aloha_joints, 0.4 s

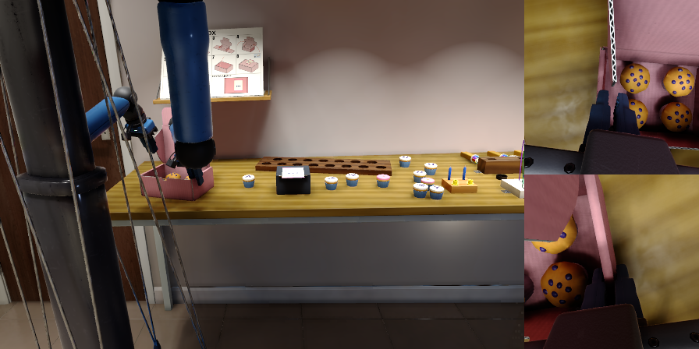R joints -36 -3 101 -11 -83 37, 418 -16 62, 31 0 -95, -2 -100 0, 13. L joints -9 -12 126 -4 -86 2, 445 175 164, 47 0 -88, -10 -99 -5, 9. Torso joints 788. Base. Camera -706 -663 493, 89 32 -31, 32 -94 -4
[-0.153, -0.217, 2.191, -0.071, -1.495, 0.027, 0.10, -0.637, -0.058, 1.762, -0.188, -1.450, 0.652, 0.13, 0.788, 0.000, 0.000, 0.000]

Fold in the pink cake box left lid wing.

[-0.250, -0.241, 2.255, -0.151, -1.410, -0.150, 0.55, -0.650, -0.061, 1.776, -0.196, -1.466, 0.667, 0.33, 0.789, 0.000, 0.000, 0.000]
